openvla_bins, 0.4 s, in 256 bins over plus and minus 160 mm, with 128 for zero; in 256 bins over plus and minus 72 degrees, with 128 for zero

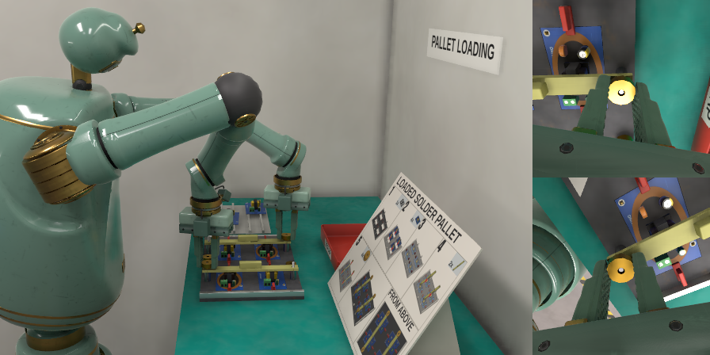R -132 189 1342, -1 96 28, 98 6 -18, 23. L 51 142 1508, -1 96 28, 98 6 -18, 23. Base. Camera 611, 1 -96 -28

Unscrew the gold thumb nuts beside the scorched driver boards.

129 128 128 127 168 140 79 128 128 128 127 168 139 79 128 128 128
